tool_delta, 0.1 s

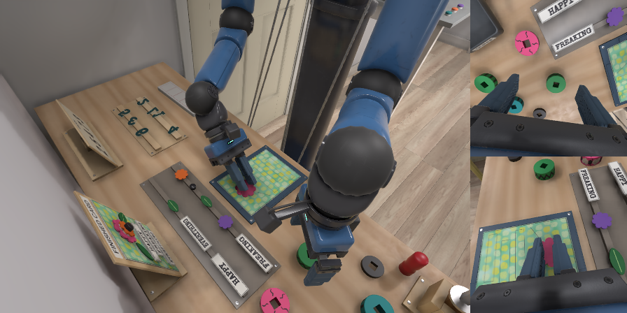R 41 520 384, 48 70 -54, -75 0 -66, 18. L 132 437 188, 0 100 -1, -6 0 100, 94. Camera 556, 2 74 67, 100 -3 0

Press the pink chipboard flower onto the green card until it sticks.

R498500501 L500500500
